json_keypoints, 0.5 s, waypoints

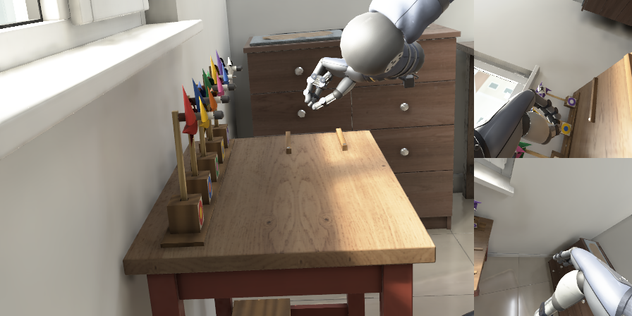R 545 -226 419, 0 0 -100, 100 0 0, 96, tips 15 -12 123, 21 106 124, 4 106 125, -13 107 122, -28 104 102. L 498 178 128, 57 43 -70, -82 30 -48, 6, tips 15 -34 125, 24 -55 126, 7 -56 125, -10 -42 59, -22 -40 54. Base. Camera -214 1243 393, 64 -71 -29, -76 -65 -8
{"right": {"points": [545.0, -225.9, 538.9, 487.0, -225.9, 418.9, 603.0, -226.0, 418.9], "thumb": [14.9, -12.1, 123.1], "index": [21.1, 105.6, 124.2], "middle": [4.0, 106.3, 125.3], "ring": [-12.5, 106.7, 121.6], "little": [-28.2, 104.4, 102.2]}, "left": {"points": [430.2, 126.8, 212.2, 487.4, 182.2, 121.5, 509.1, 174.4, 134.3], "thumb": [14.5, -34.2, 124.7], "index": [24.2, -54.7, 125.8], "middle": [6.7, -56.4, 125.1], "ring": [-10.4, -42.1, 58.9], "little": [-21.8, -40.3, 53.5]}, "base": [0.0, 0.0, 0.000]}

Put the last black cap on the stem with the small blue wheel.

{"right": {"points": [544.9, -225.8, 539.0, 486.8, -225.8, 419.0, 602.8, -225.9, 418.9], "thumb": [14.9, -12.0, 123.1]}, "left": {"points": [481.5, 177.5, 208.8, 571.6, 252.6, 181.2, 582.2, 242.0, 194.5], "thumb": [15.4, -41.1, 122.8], "index": [23.6, -51.8, 124.8], "middle": [6.5, -52.7, 123.3], "ring": [-10.6, -42.2, 58.8], "little": [-21.6, -40.3, 53.4]}}
